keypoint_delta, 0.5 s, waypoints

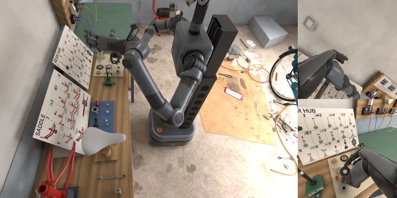R -199 842 988, -28 84 -46, -76 10 65, 16, tips 16 24 124, 26 69 125, 6 45 65, -13 42 57. L -190 434 696, -45 16 88, 89 8 44, 96, tips 17 13 122, 29 -106 123, 6 -107 125, -18 -107 121. Base. Camera 1754, 5 79 61, 100 -7 0

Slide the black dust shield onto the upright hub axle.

R454417400514501502532498476t501508498i499493498m500500500r500500500 L500500500
